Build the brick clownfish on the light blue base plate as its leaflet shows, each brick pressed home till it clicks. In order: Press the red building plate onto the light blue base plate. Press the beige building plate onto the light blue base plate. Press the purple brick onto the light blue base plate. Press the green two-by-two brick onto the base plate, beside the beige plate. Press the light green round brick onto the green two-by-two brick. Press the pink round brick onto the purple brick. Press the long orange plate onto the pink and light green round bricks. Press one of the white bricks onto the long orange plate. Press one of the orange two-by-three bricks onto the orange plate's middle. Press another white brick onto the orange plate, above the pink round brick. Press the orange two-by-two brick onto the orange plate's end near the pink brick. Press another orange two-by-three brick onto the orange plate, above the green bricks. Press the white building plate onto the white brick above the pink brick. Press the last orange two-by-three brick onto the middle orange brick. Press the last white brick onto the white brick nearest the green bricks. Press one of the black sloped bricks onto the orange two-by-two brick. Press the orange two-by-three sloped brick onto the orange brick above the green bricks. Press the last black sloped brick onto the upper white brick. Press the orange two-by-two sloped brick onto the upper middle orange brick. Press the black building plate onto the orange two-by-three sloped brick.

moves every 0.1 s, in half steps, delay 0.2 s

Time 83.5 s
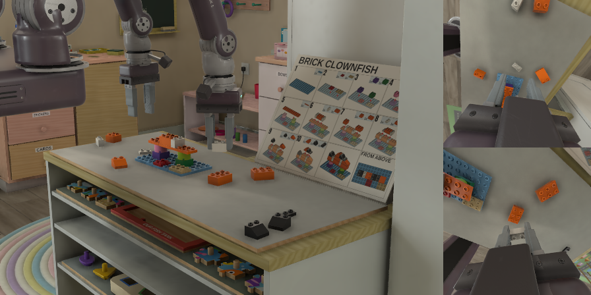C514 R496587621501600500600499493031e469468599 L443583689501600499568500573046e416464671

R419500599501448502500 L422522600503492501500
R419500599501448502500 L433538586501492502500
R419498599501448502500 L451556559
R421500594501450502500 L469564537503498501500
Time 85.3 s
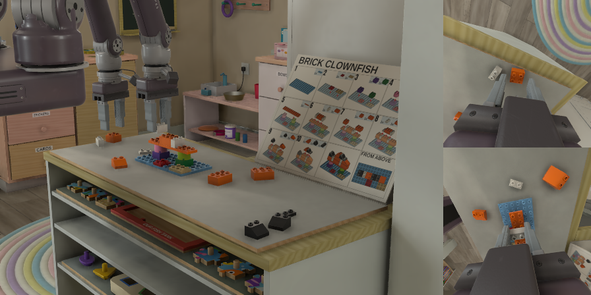C514 R461588665500600500575500566031e446477624 L423599716500600500562500578046e405479691

R500498496
hold
hold
R501502497
R504508498
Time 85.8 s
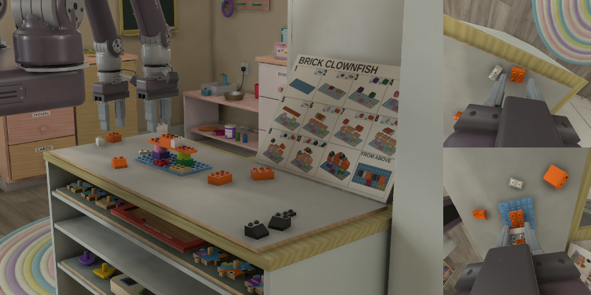C514 R461588664500600500575500566031e446477623 L423599715500600500562500578046e405479691

R504516498
R501520497
R500516496
R502510495
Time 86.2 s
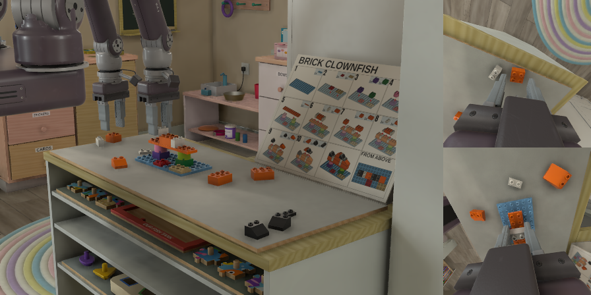C514 R462592664500600499575500566031e446479624 L423599715500600500562500578046e405479691

R501506493
hold
R499500498
R503502501
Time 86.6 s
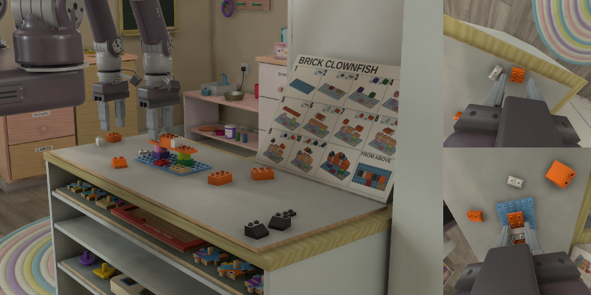C514 R462594664500600500575500566031e447481624 L423599715500600500562500578046e405479691

R502502499
R499504498
R498508496
R498512496
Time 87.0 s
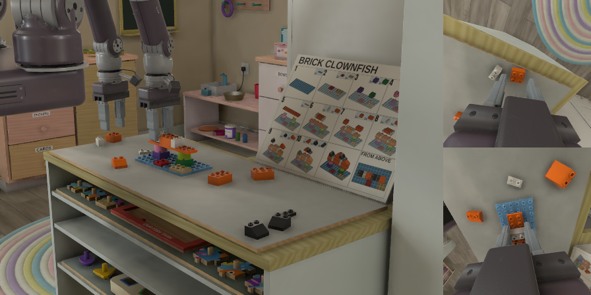C514 R462594664500600499575500566031e447481625 L423599715500600500562500578046e405479691

hold
hold
R498502496 L499504498
R498498496 L500514500
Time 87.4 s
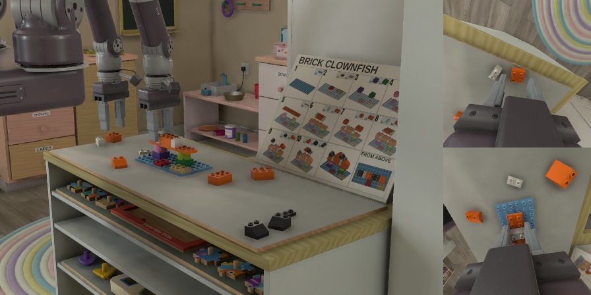C514 R462595664500600500575500566031e447482625 L423599715500600500562500578046e405479691

L499522498
R499498498500500500515 L500526496
L500524496
L499522498
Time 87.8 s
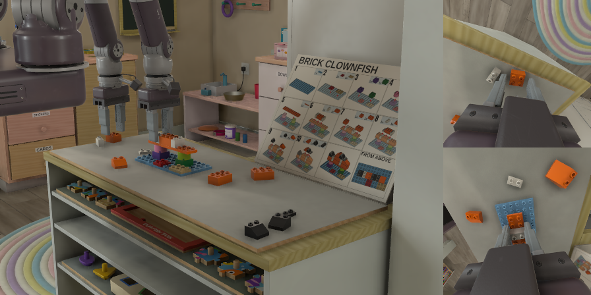C514 R462595664500600499575500566039e447481625 L423604716500600500562500578046e406483692

L499514498
L499506498
hold
hold
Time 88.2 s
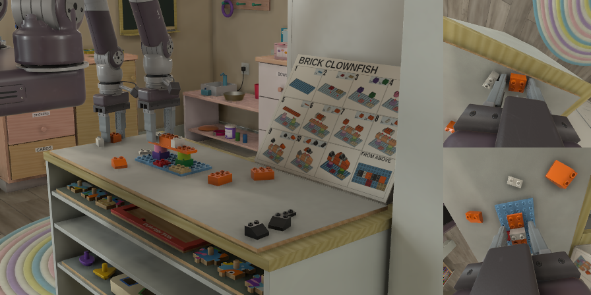C514 R462595664500600499575500566046e447482625 L423608716500600500562500578046e407486693

L501498497500500500460
L501498497500500500460
L499498498500500500463
hold
hold
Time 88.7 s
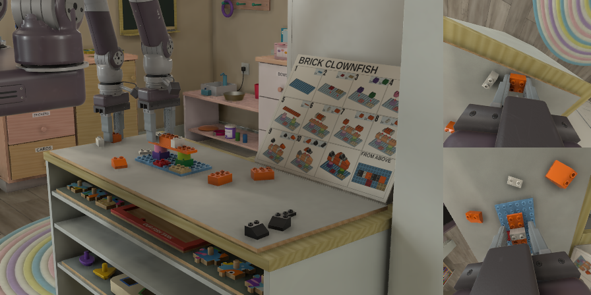C514 R462595664500600499575500566046e447482625 L423608716500600500562500578031e407486693

hold
R500486496 L502486495
R505472491502504499500 L505472491
R514454478502516499500 L514448478
R526446463500530500500 L524432462500504500500
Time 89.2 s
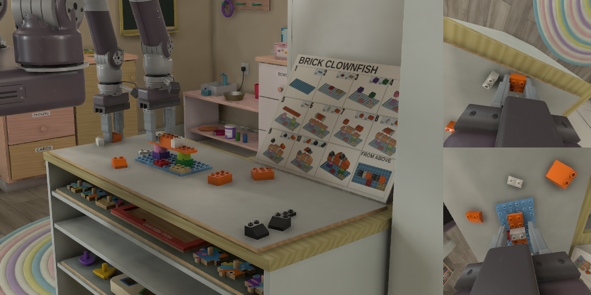C514 R462593664500600500575500566046e447479624 L423606715500600500562500578031e407484692

R542454444501548502500 L537428444501506502500
R553472430499560503500 L549436427500508500500
R560488422498568501500 L558458418498508501500
R564496418499574498500 L560480413498508501500
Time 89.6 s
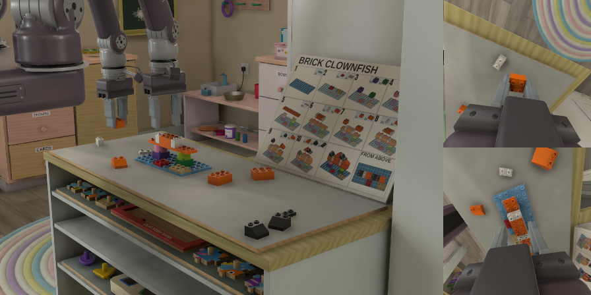C514 R469583655500600501591500542046e452469616 L430593706500600501565499576031e410471682

R566498417499574498500 L562492412498510501500
R565500415498574501500 L562496412499510498500
R565504415498574501500 L561498410499508498500
R563508418499572498500 L559500411497508499500
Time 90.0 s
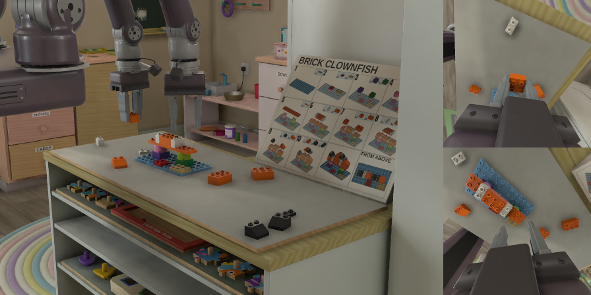C514 R483582638500600501600500490046e461466606 L443588688499600501570500572031e419468669

R556524428499564498500 L554500423497508499500
R545544441497554499500 L543500437499506498500
R531558458497538499500 L529500455499504498500
R516560474499522498500 L518500473499504498500
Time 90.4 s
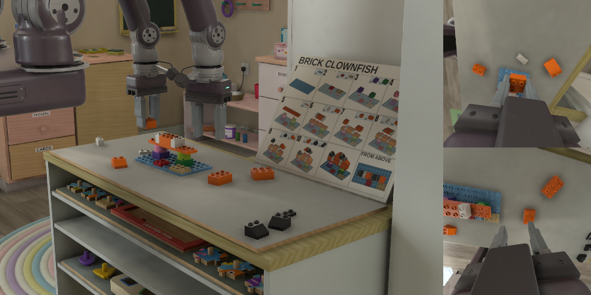C514 R496586621499600501582501443046e471469599 L454588671499600500574500567031e426469658

R507546488 L507498488
R500528496
R497512499
hold
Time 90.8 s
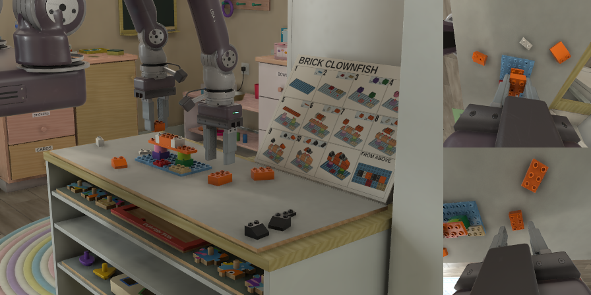C514 R500598616500600500573500432046e476478599 L458589666500600500575500566031e427469655

hold
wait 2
R498498501 L496500502
R497498504
R496498502500502500500
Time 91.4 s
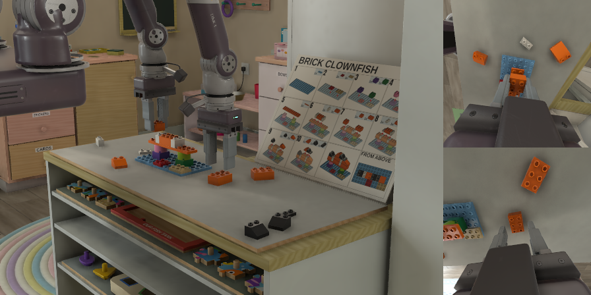C514 R500599616500600500573500432046e476478599 L458589666500600500575500566031e427470656

hold
hold
hold
L497504499
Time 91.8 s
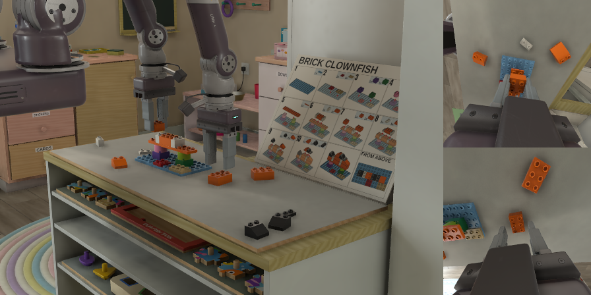C514 R499599617500600500573500431046e475478599 L458589667500600500575500566031e427470656

L497510499
L499516498
L499518498
L499516498
L499510498
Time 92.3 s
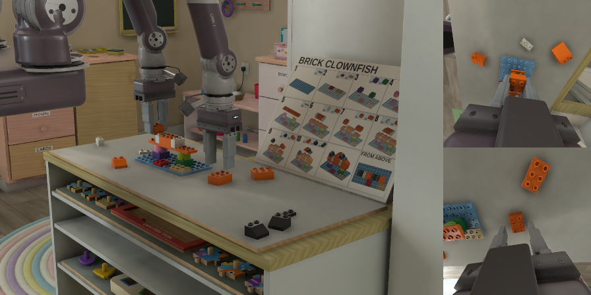C514 R499599617500600500573500431046e475478599 L458592666500600500575500566031e428472656

L498504496500500500500
L498502496
L500502500
hold
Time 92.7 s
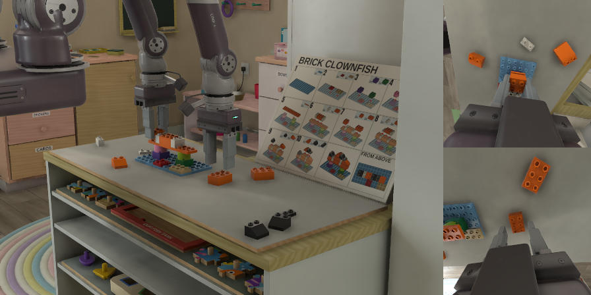C514 R499599617500600500573500431046e475478599 L458594666500600500575500566031e429474656

L498502501
L498504501
L497510499
L497516499
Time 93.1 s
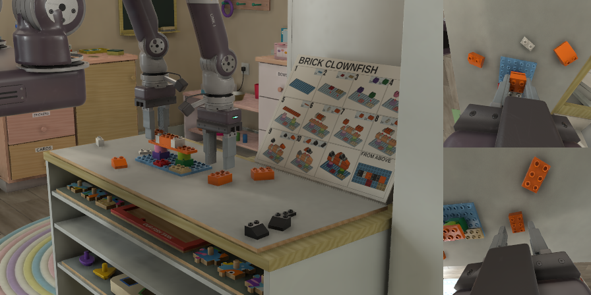C514 R499599617500600500573500431046e475478599 L458594666500600500575500566031e429474656

L497516499
hold
hold
R500506500 L497506499
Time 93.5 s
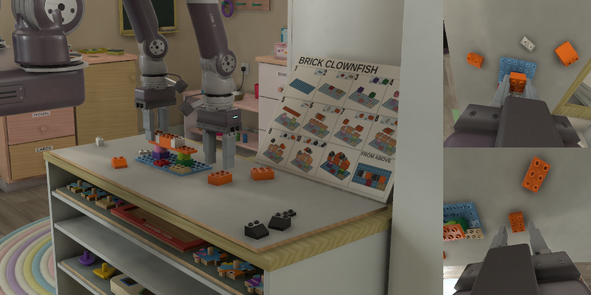C514 R499599617500600500573500431046e476478599 L458595666500600500575500566031e430475656

R500514500 L497500499
R498522501 L497498499
R498528501 L497498499500500500515
R497526499
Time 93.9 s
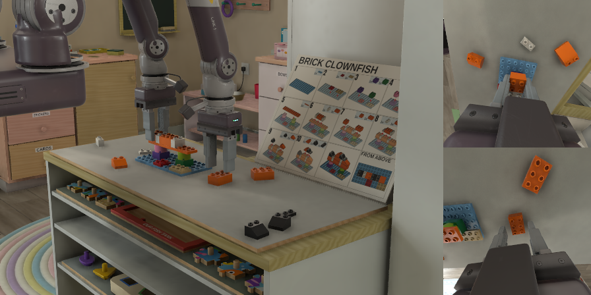C514 R499602617500600500573500431046e476481600 L458595666500600500575500566031e430475656

R497522499
R497514499
R497506499 L498498501
R500500500
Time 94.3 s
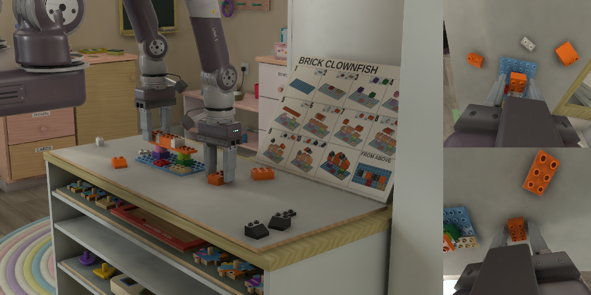C514 R499607617500600500573500431046e477485601 L458595666500600500575500566046e430475656

hold
hold
R497498499500498500460
R497498499500498500460
R497498499500500500469
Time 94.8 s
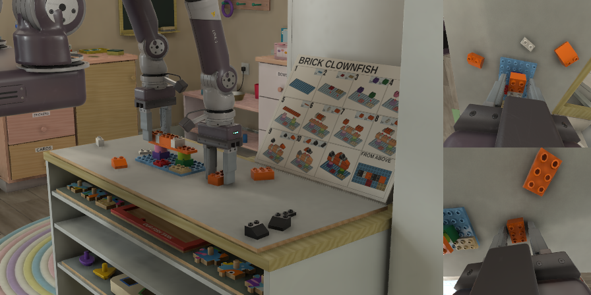C514 R499607617500600500573500432041e478486601 L458595666500600500575500566046e430475656

hold
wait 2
R498488501 L497488499500506500500
R496472502500496500500 L496474502500516500500
R491450509500486500500 L495460504500532500500
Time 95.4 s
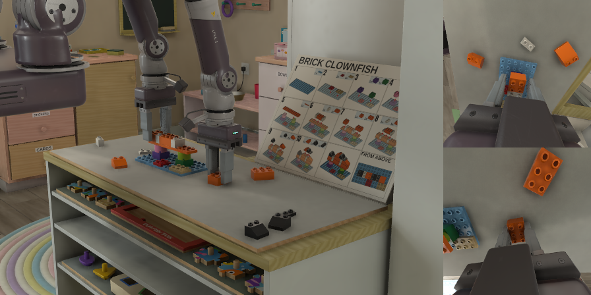C514 R499607617500600500573500432031e477485601 L458595666500600500576500565046e429474656

R485432516500474500500 L492456506500546500500
R480428523500460500500 L491468509500560500500
R475438530500450500500 L492486511500570500500
R471458536498444501500 L492494511500574500500
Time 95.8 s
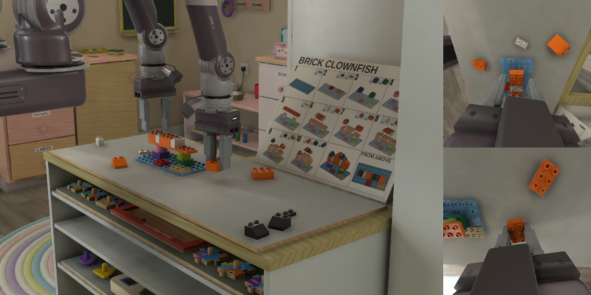C514 R498596619500600500582500443031e472474601 L457587667500600500591500542046e426468656

R470478539498440501500 L492498511500574500500
R470492539501438502500 L492500511501576502500
R469498537501438502500 L492500511501576502500
R469500537500440500500 L492498511500574500500
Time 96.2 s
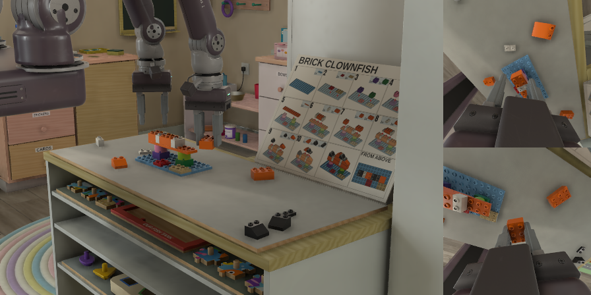C514 R492588627500600499598500483031e466470604 L456586670500600500599500488046e425468658

R469498537502440499500 L492498511500574500500
R469498537502438499500 L489498510500574500500
R471498536500440500500 L491498509500574500500
R474498533500448500500 L492498511500576500500
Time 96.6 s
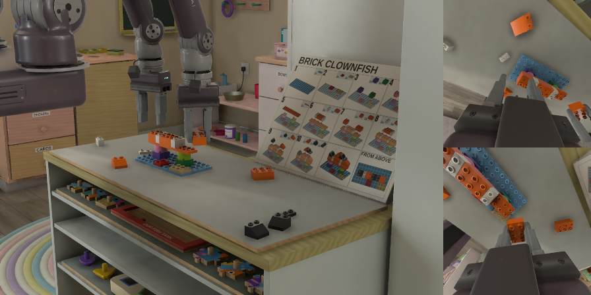C514 R485588636500600500596500528031e462471609 L455586672500600500578500437046e424467660

R479498526501456502500 L492498511500576500500
R484498517501468502500 L492498511502574499500
R489498510500482500500 L494498510502574499500
R495498504502492499500 L493498508500574500500
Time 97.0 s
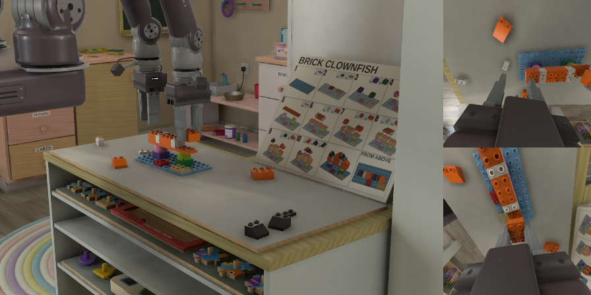C514 R480588643500600500579500562031e459472612 L453586675500600500532500405046e423467661

L491498509500574500500
L492498511500576500500
L492498511500576500500
L492498511500574500500
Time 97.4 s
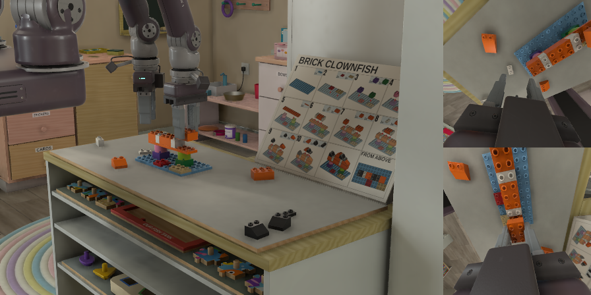C514 R480588644500600500575500566031e458472613 L451586677500600500476500403046e422467663

L491498509502574499500
L491500509502574499500
L491502509500572500500
L493514508501564502500
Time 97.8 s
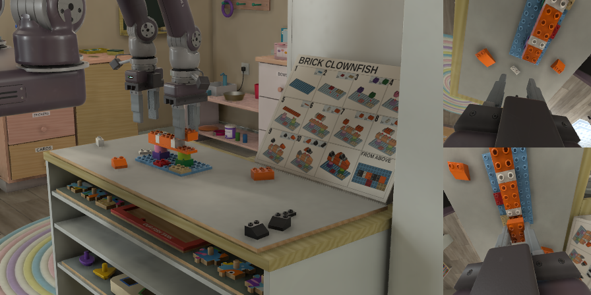C514 R480588644500600500575500566031e458472613 L450586680500600500428500431046e421467664

L495528507500554500500
L495544504500538500500
L496552502502522499500
L498544501502510499500
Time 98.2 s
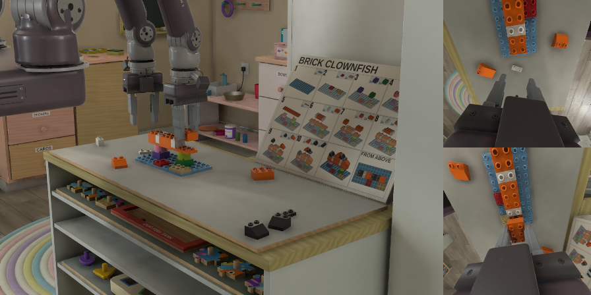C514 R480588644500600500575500566031e458472613 L449591682500600499405500469046e422472667

L499528498
hold
L499500498
L497498499
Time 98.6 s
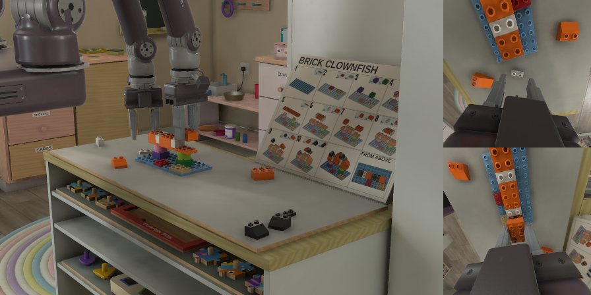C514 R480588644500600500575500566031e458472613 L449599682500600500403500475046e425478668

hold
R497500499
R497504499
R497510499 L499498498
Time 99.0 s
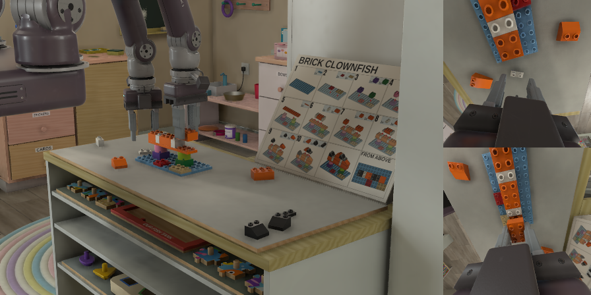C514 R480588644500600500575500566031e458472613 L449599682500600500403500475046e425478668

R497516499
R497520499
R498516501
R498508501
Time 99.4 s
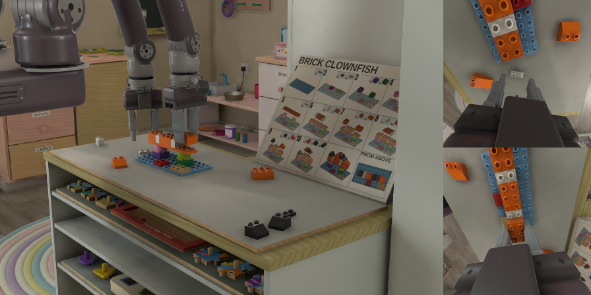C514 R479592644500600500575500566031e459475614 L449599682500600500403500475046e425478668

R498504501
R498504501
R497502499
R496500497
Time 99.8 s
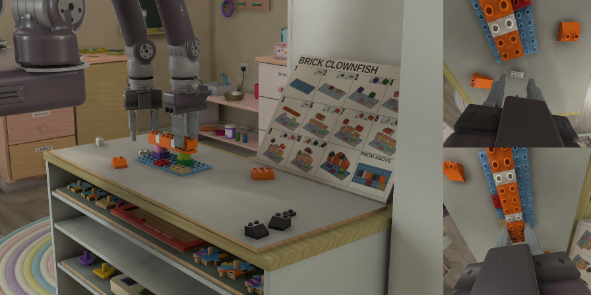C514 R479593644500600500575500566031e459476615 L449599682500600500403500475046e425478668

R496502497
R499504498
R499506498
R499512498
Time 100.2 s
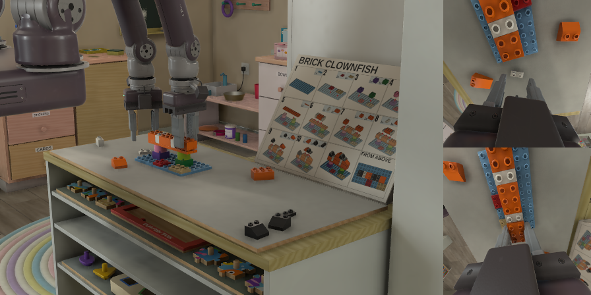C514 R479594644500600500575500566031e459476615 L449599682500600500403500475046e425478668

R499516498
R499518498
R499516498
R499516498
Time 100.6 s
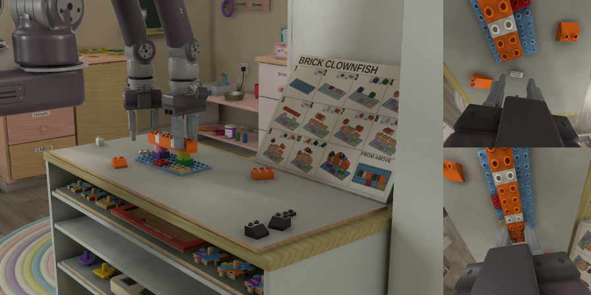C514 R479594644500600500575500566031e459477615 L448599682500600500403500475046e425478668

hold
hold
R499508498 L500506500
R499500498 L500516500
R499498498 L500524500
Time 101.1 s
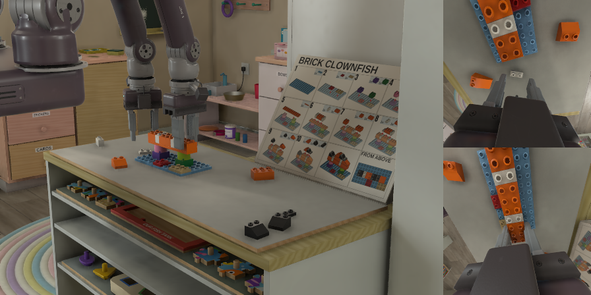C514 R479594644500600500575500566031e459477615 L448600682500600500403500475046e425479668

R499498498500500500515 L499528498
L496528497
L496524497
L498514496
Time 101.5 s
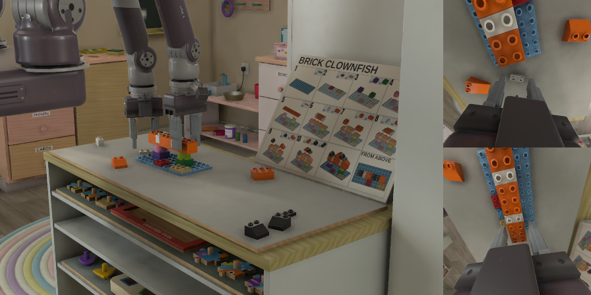C514 R479594644500600500575500566046e459477615 L449606682500600500403500475046e426484669

L499506498
hold
hold
L499498498500500500460
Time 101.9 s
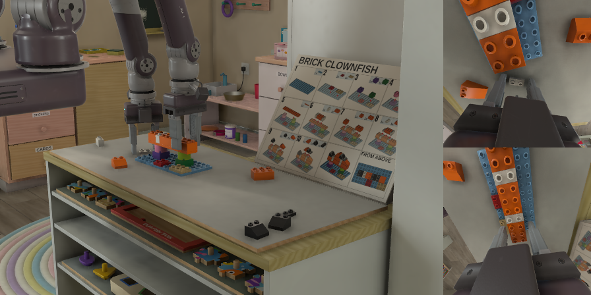C514 R479594644500600500575500566046e459477615 L448608682500600500403500475046e427486669

L499498498500500500460
L499500498500500500469
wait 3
R499486498500502500500 L499486498
R503474496500506500500e497492495 L499468498e500472500
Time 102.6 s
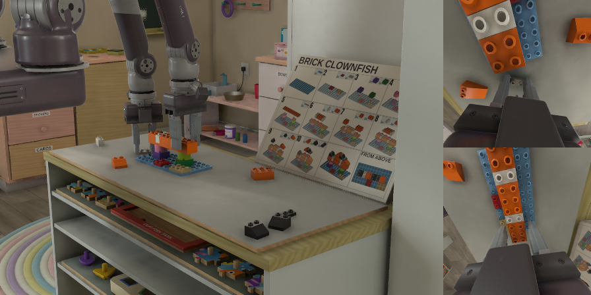C514 R479594644500600500575500566046e459477615 L448608682500600500403500475031e427486669

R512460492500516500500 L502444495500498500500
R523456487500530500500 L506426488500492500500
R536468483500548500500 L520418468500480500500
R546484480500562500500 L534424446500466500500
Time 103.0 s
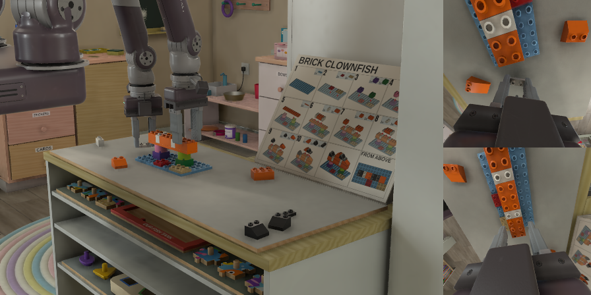C514 R481588643500600500581500559046e459472612 L449600681500600500404500474031e425476667

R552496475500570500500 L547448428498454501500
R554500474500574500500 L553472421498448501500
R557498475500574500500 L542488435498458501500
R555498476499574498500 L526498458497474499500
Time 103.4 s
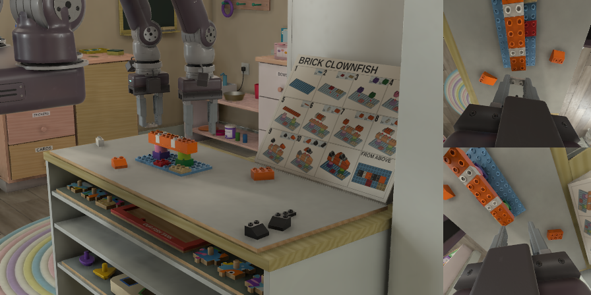C514 R491585639500600500599500516046e465472608 L457586669500600500414500448031e427468656

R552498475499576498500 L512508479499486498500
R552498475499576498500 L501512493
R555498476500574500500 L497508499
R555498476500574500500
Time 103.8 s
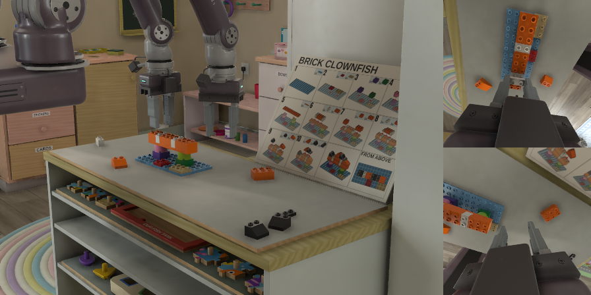C514 R503585633500600500592500460046e472474604 L462587662500600500425500434031e429469652

R555500476499574498500 L499500498
R552502475499574498500
R547512477501566497500
R538526482501554497500
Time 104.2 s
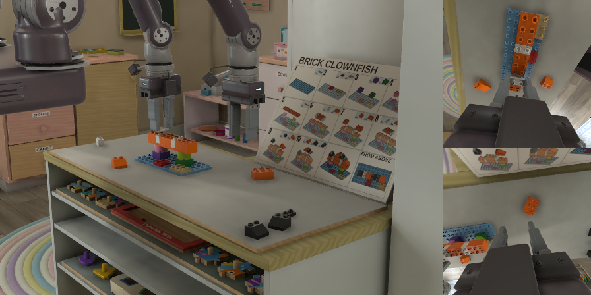C514 R516586628499600500556500417046e479477600 L462588662500600500425500434031e429470652

R525544488500536500500
R514554493500522500500
R505544497
R499528498
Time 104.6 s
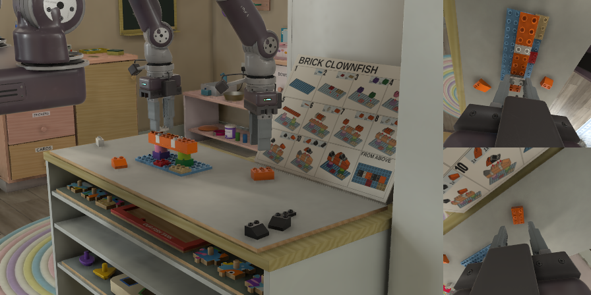C514 R523593624499600500524500403046e484487599 L462588662500600500425500434031e429469652

hold
R496502500
hold
hold
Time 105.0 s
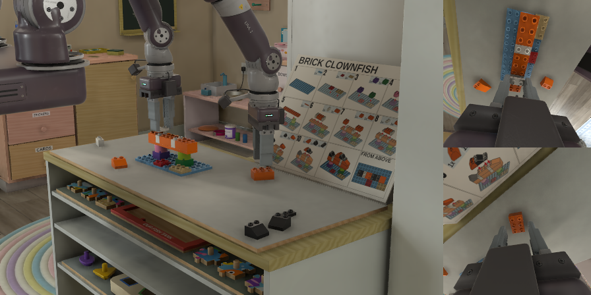C514 R524599624500600500521500402046e484490599 L462588662500600500425500434031e429469652

R497498499500502500500 L498502501
L500504500
L500504500
L498504501
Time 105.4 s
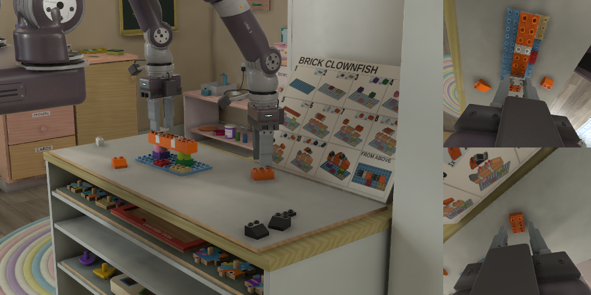C514 R524599624500600500521500402046e484490599 L462588662500600500425500434031e429470652

L498504501
L500504500
L498502501
L496502500
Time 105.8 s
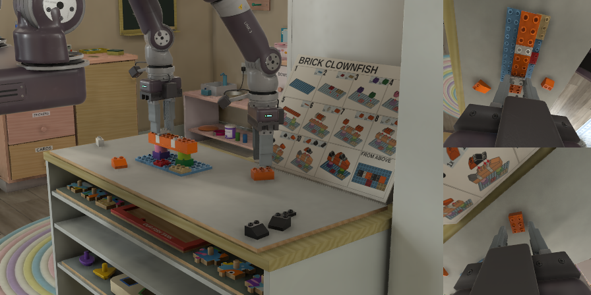C514 R524599624500600500521500402046e484490599 L462589662500600500425500434031e430471653

L495502498
L496502497
hold
L497504499
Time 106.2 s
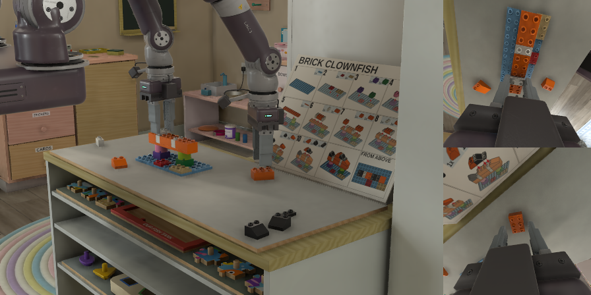C514 R524599624500600500521500402046e484490599 L462589662501600500425501434031e430471652

L497510499
L497514499
hold
hold
